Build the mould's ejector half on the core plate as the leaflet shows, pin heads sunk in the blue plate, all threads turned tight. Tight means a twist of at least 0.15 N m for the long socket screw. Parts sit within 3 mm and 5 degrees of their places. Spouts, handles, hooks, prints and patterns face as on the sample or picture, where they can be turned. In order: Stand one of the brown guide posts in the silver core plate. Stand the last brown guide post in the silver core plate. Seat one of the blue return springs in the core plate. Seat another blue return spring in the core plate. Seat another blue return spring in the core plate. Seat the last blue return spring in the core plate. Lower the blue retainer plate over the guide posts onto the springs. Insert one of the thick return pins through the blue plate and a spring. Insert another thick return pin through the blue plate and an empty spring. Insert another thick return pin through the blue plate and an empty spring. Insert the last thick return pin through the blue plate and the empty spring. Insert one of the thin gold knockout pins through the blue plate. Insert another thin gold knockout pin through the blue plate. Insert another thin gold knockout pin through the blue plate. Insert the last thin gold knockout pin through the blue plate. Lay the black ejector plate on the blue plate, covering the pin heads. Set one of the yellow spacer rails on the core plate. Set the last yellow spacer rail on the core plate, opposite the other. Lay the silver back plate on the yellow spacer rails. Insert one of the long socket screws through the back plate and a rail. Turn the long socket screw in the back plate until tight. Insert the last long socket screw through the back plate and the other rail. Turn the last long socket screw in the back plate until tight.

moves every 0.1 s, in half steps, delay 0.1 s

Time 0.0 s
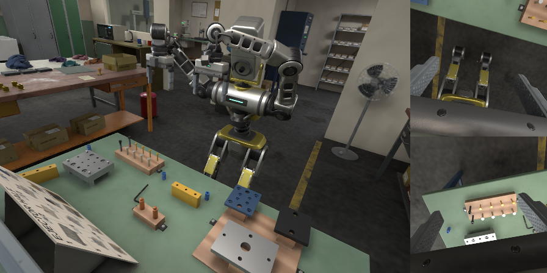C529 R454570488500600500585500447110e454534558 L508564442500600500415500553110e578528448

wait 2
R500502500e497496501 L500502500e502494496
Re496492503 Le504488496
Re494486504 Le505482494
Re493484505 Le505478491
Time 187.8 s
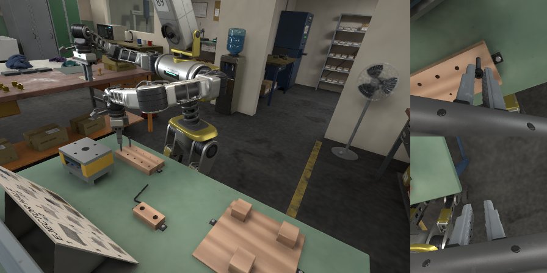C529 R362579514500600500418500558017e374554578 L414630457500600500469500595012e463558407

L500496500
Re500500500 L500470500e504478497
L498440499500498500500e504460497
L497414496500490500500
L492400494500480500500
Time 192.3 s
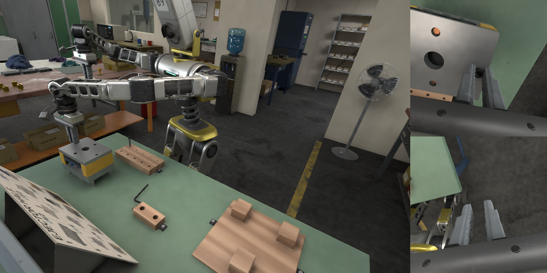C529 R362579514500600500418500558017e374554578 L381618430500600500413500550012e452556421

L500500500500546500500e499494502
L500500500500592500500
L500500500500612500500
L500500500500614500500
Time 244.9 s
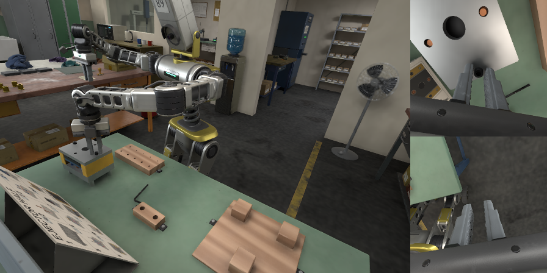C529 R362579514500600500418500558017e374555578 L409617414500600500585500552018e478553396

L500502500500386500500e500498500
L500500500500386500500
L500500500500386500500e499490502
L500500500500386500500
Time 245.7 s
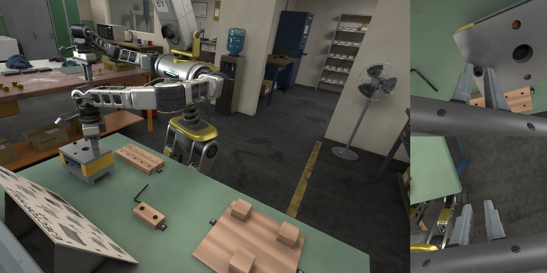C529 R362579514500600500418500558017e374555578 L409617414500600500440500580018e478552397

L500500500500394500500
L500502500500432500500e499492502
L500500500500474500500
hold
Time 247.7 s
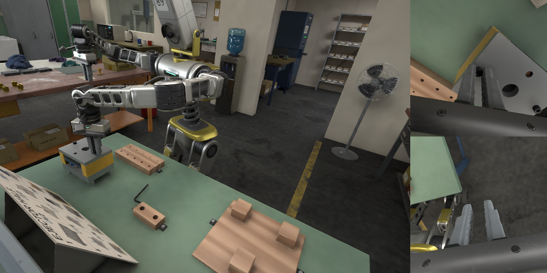C529 R362579514500600500418500558017e374555578 L409617414500600500405500531011e478552397

L500500500500616500500
L499500502500616500500
L499500502500614500500e500502500
L499500502500614500500
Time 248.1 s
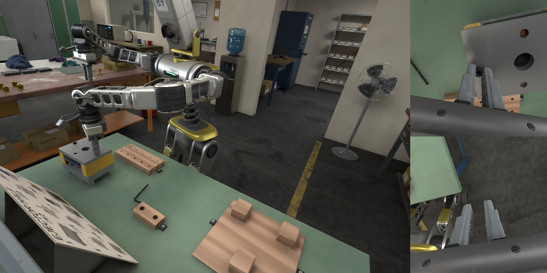C529 R362579514500600500418500558017e374555578 L409617414500600500459500591011e478552396

L499500502500614500500
L499500502500614500500e503502499
L499500502500614500500
L499500502500614500500
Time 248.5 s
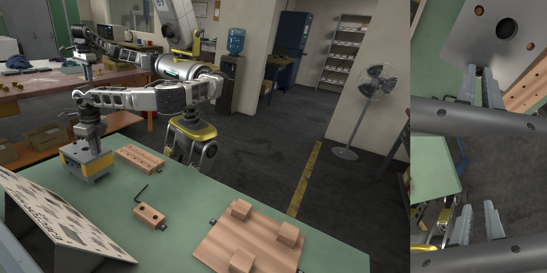C529 R362579514500600500418500558017e374555578 L409617414500600500540500592011e478553396

L499500502500614500500e497502501
L499500502500616500500
L499500502500616500500
L499500502500614500500e500502500
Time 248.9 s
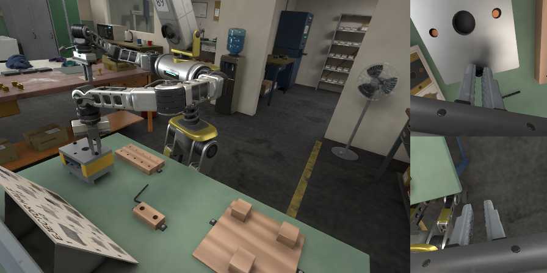C529 R362579514500600500418500558017e374555578 L409617414500600500595500532011e478554396

L499500502500614500500
L499500502500614500500
L499500502500614500500e500500500
L499500502500614500500
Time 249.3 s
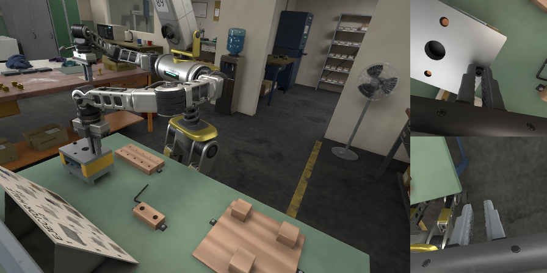C529 R362579514500600500418500558017e374555578 L409617414500600500587500451011e478554396

L499500502500614500500
L499500502500600500510
L499500502500522500507e500500500
L502502501500438500500
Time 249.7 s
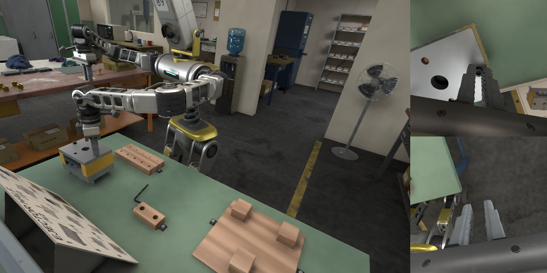C529 R362579514500600500418500558017e374555578 L408617414499600500533500406021e478555396

Re500498500 L501500498500394500500e499492502
L501500498500386500500
L500498500500386500500
L500500500500386500500e497498501
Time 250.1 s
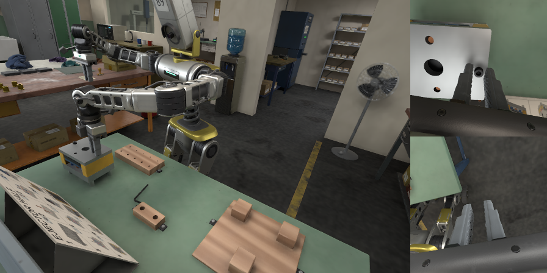C529 R362579514500600500418500558017e374554578 L409617414500600500588500453018e478554396

Re498506499 L500502500500386500500
L500500500500386500500e496492503
Re499502497 L500500500500386500500
L500498500500386500500
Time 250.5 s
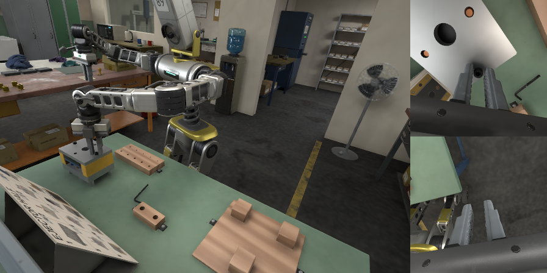C529 R362579514500600500418500558017e374556578 L409618414500600500594500533018e478553396

L500500500500386500500
L500502500500384500500
L500500500500384500500
L500500500502386501500
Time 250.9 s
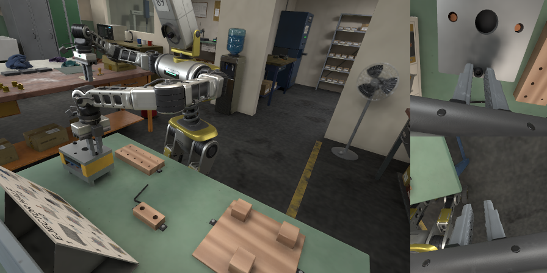C529 R362579514500600500418500558017e374555578 L408618414500600499538500592018e478553396

L500500500502386501500e500496500
L500500500500394500500
L500498500500432500500
L500500500500474500500
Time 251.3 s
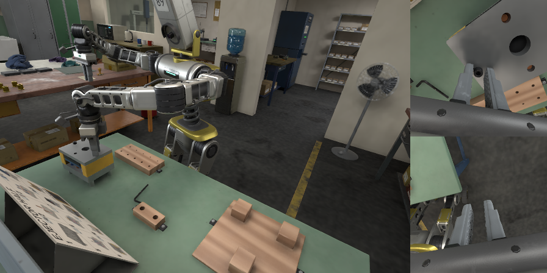C529 R362579514500600500418500558017e374555578 L409618414500600500463500593018e478552396

hold
hold
L500500500500454500500
L500500500500408500500e499490502
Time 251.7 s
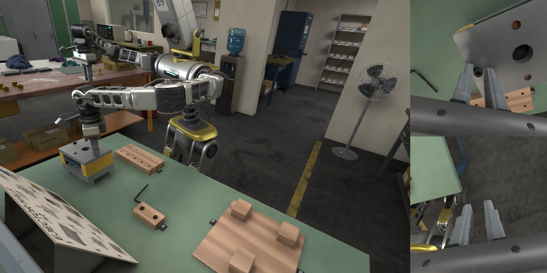C529 R362579514500600500418500558017e374555578 L409618414500600500455500589018e478552396

L500500500500388500500
L500500500500386500500
L500500500500386500500
L500500500500386500500e500494500
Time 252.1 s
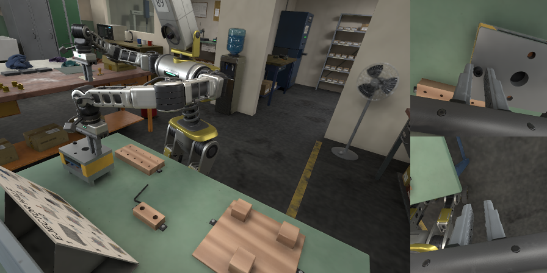C529 R362579514500600500418500558017e374555578 L409618414500600500404500529018e478551397

L500500500500386500500
L500500500500386500500e502488501
L500502500500386500500
L500498500500400500482
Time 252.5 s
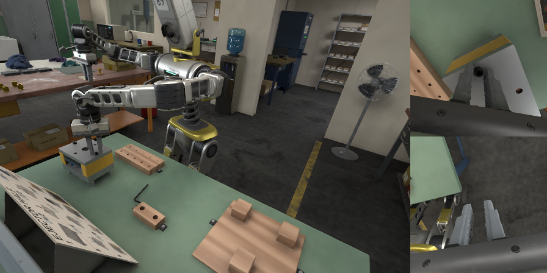C529 R362579514500600500418500558017e374555578 L409618414500600500414500449018e477550397

L500498500500478500500
L500500500500562500500
L500500500500606500500e503500499
L500500500500614500500
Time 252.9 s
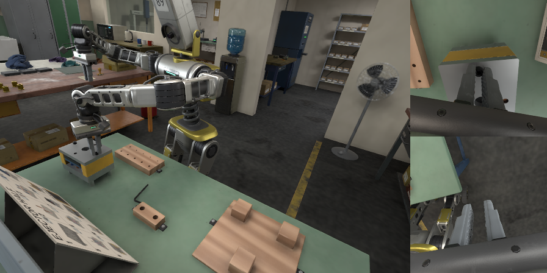C529 R362579514500600500418500558017e374555578 L409618414500600500413500450011e478550397

L500500500500614500500
L500500500500614500500
L500500500500614500500e500500500
L500500500500614500500
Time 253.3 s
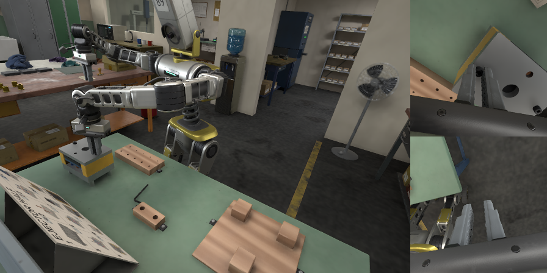C529 R362579514500600500418500558017e374555578 L409618414500600500405500531011e478551397

L500500500500614500500
L500500500500614500500
L500500500500616500500e500500500
L499500502500616500500
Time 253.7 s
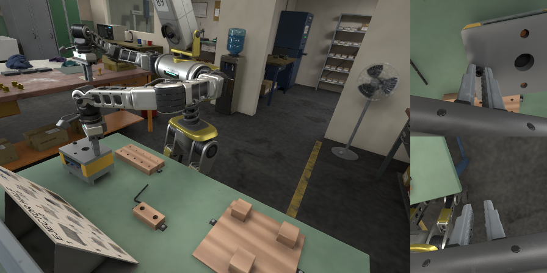C529 R362579514500600500418500558017e374555578 L409618414500600500469500595011e478552396

L499500502500614500500
L499500502500614500500
L499500502500614500500e497500501
L499500502500614500500
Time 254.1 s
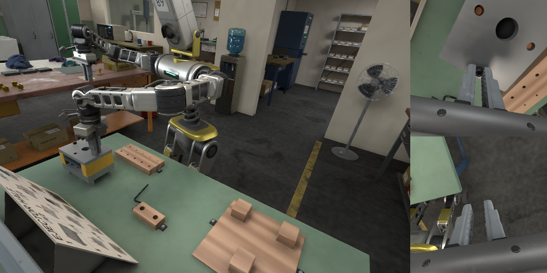C529 R362579514500600500418500558017e374555578 L409618414500600500540500592011e478553396

L499500502500614500500
L499500502500614500500
L499500502500616500500e497502501
L499500502500616500500
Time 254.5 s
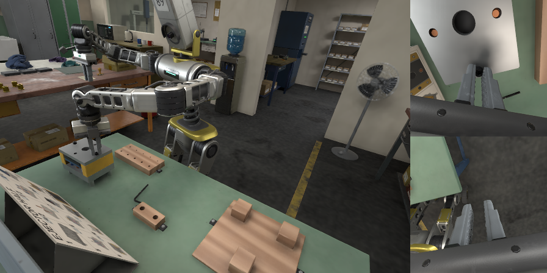C529 R362579514500600500418500558017e374555578 L409618414500600500595500532011e478554396

L499500502500614500500
Re500498500 L499500502500614500500e499500502
L499500502500614500500
L499500502500614500500
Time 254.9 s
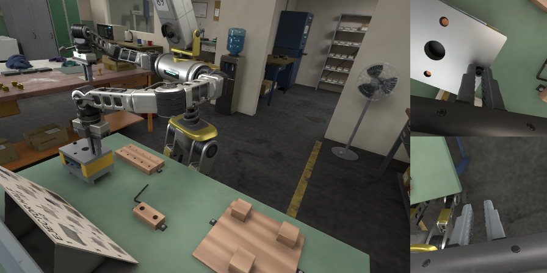C529 R362579514500600500418500558017e374554578 L409618414500600500587500451011e478554396

L499500502500614500500e500502500
Re497506496 L501500503500600500510
L501500503500522500507
L500500500500438500500e500498500
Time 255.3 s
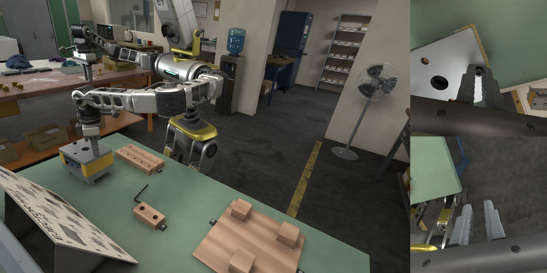C529 R362579514500600500418500558017e374555578 L409618414500600500533500406021e478555396

L499500497500394500500
L501500498500386500500
Re500500500 L500502500500386500500e499494502
L500500500500386500500
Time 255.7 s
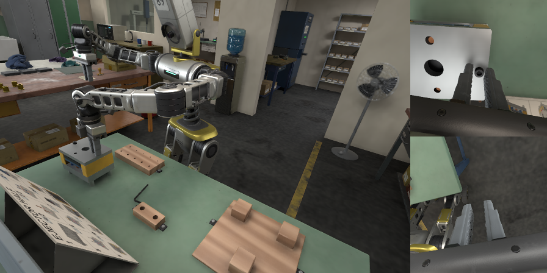C529 R362579514500600500418500558017e374555578 L409618414500600500588500453018e478554396

L500498500500386500500
L500500500500386500500
L500500500500386500500e497496501
Re500500500 L500500500500384500500
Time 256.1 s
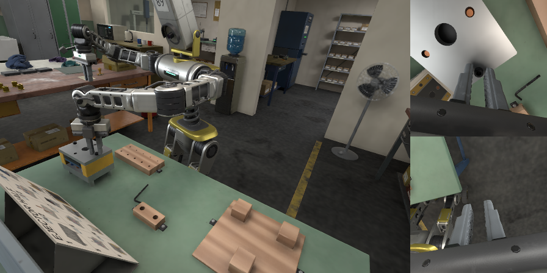C529 R362579514500600500418500558017e374554578 L409618414500600500594500533018e478554396

L500500500500384500500e499490502
L502502501501394498500
L500498500500432500500
L500500500500474500500
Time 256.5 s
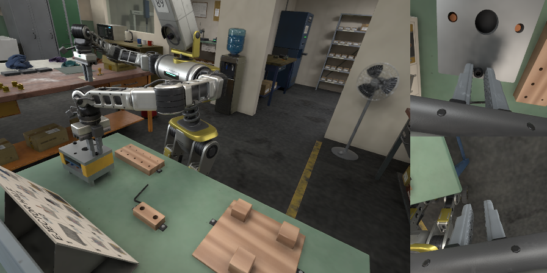C529 R362579514500600500418500558017e374555578 L409618414500600500544500590018e478553396

hold
L500500500
L500500500500494500500
L500500500500454500500
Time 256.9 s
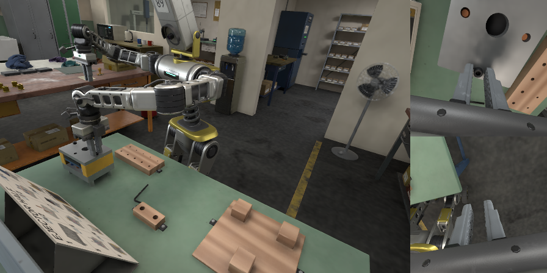C529 R362579514500600500418500558017e374555578 L409618414500600500539500592018e478553397

L500500500500412500500
L500500500500390500500e500494500
L500500500500386500500
L500500500500386500500
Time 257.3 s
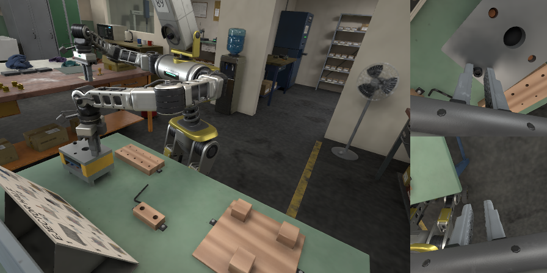C529 R362579514500600500418500558017e374554578 L409618414500600500477500597018e478552397

L500502500500386500500e500498500
L500500500500386500500
L500498500500386500500e499488502
L500500500500386500500
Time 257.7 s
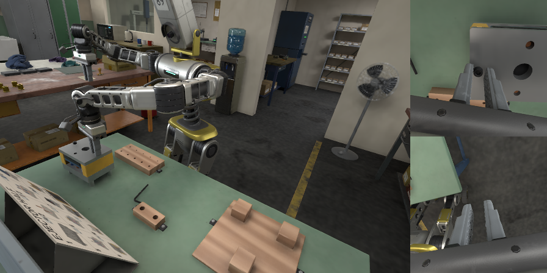C529 R362579514500600500418500558017e374554578 L409618414500600500413500549018e478551397

L500498500500386500500
L500500500500386500500
L500500500500386500500e499490502
L500500500500386500500
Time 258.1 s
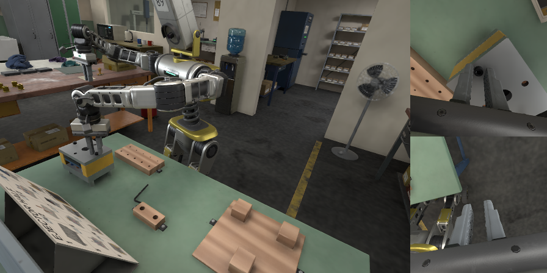C529 R362579514500600500418500558017e374555578 L409618414500600500405500468018e477550397

L500500500500400500482
L500500500500476500500
L500500500499560502500
L500500500500604500500e500500500
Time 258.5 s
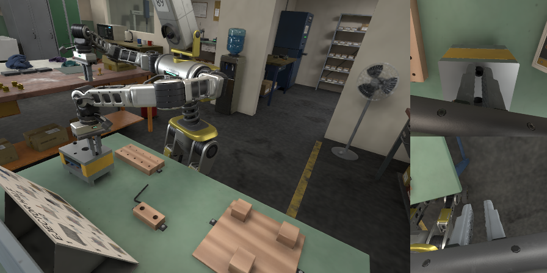C529 R362579514500600500418500558017e374555578 L409618414500600500425500434011e478551397

L500500500500612500500
L500500500500612500500
L500500500500612500500
L500500500500612500500e500502500
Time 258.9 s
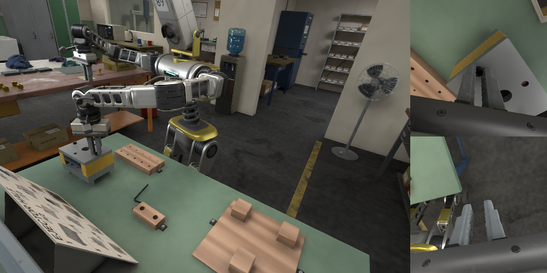C529 R362579514500600500418500558017e374555578 L409618414500600500400500509011e478552397

L500500500500612500500
L500500500500612500500
L498500499500612500500e500504500
L498500499500612500500
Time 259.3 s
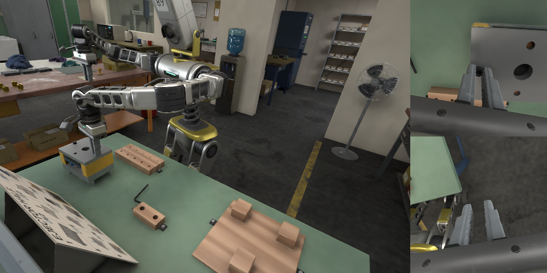C529 R362579514500600500418500558017e374555578 L409618414500600500438500578011e478552396

L498500499500610500500
L497500501500610500500e500504500
L497500501500612500500
L499500502500612500500e500500500
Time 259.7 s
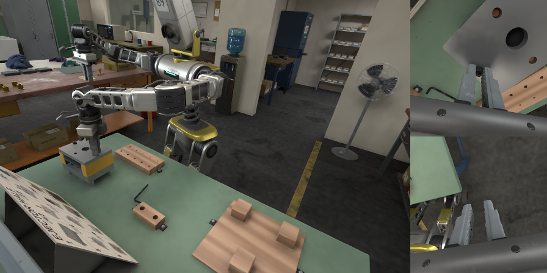C529 R362579514500600500418500558017e374554578 L409618414500600500514500599011e478553396

L499500502500612500500
L499500502500612500500
L499500502500612500500e497502501
L499500502500612500500
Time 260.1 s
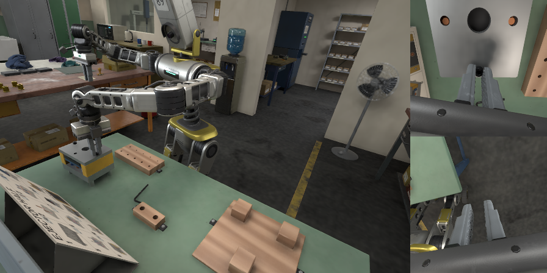C529 R362579514500600500418500558017e374554578 L409618414500600500582500558011e478554396

L499500502500612500500
Re500500500 L499500502500612500500e499500502
L499500502500598500510
L499500502500522500507
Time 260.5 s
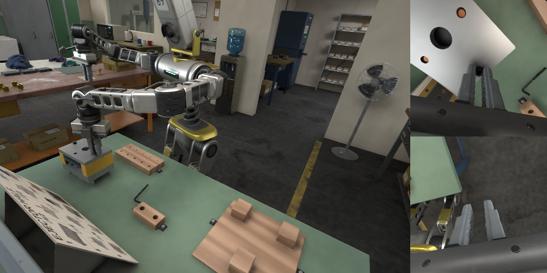C529 R362579514500600500418500558017e374554578 L409618414500600500598500481011e478554396

L500500500500438500500
L500502500500396500500e500496500
Re498506499 L500502500500388500500
L500500500500388500500e500496500
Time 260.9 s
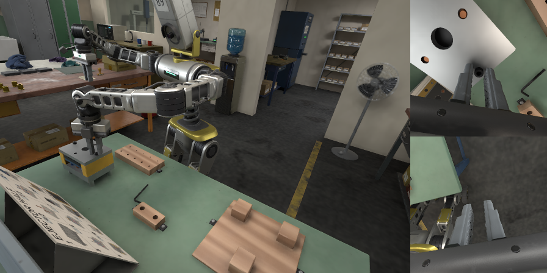C529 R362579514500600500418500558017e374554578 L409618414500600500598500522018e478554396

Re499506497 L500500500500398500482
L500498500500456500500e499490502
L500500500500518500500
L500500500500552500500
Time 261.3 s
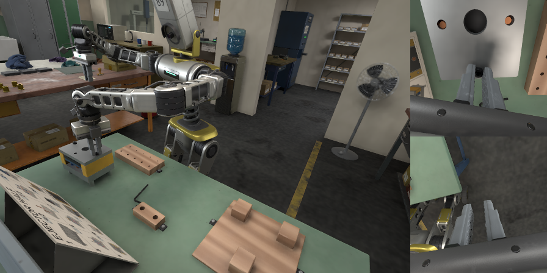C529 R362579514500600500418500558017e374556578 L409618414500600500576500566012e478553396

L500500500500554500500
L500500500500534500500
hold
L500500500500502500500
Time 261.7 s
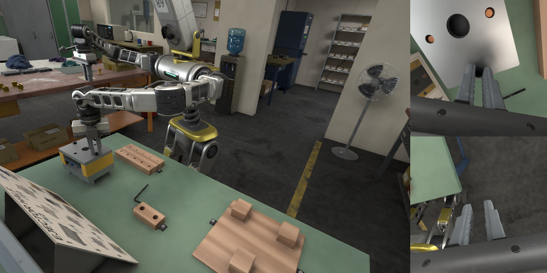C529 R362579514500600500418500558017e374555578 L409618414500600500592500540012e478554396

hold
L500500500500508500500
L500500500500546500500
L500500500500588500500
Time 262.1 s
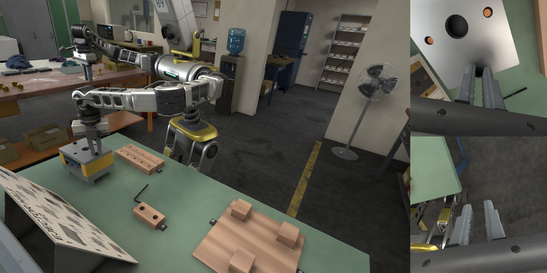C529 R362579514500600500418500558017e374555578 L409618414500600500594500534012e478554396

L500500500500610500500e500500500
L500500500500614500500
L500500500500616500500
L498500499500616500500
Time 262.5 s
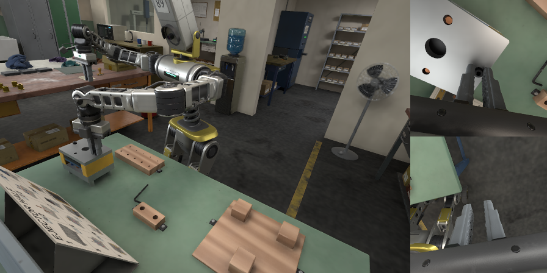C529 R362579514500600500418500558017e374556578 L409618414500600500591500459013e478555396

L498500499500616500500e500502500
L499500502500614500500
L499500502500616500500e500500500
L499500502500608500505
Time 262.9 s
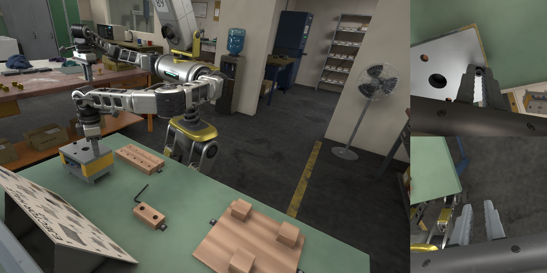C529 R362579514500600500418500558017e374555578 L409618414500600500531500405013e478556396

L499500502502570501500
hold
L501500498500504500500
hold
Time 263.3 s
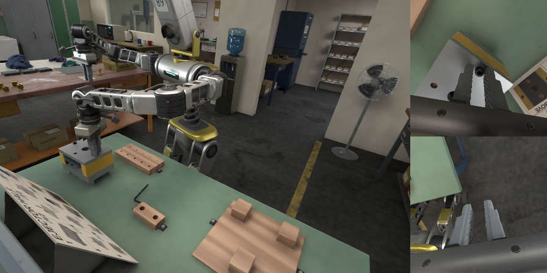C529 R362579514500600500418500558017e374555578 L409618414500600500490500401017e478556396

hold
hold
Re502500501 L500500500500454500500e500494500
L500500500500408500500
L500500500500388500500
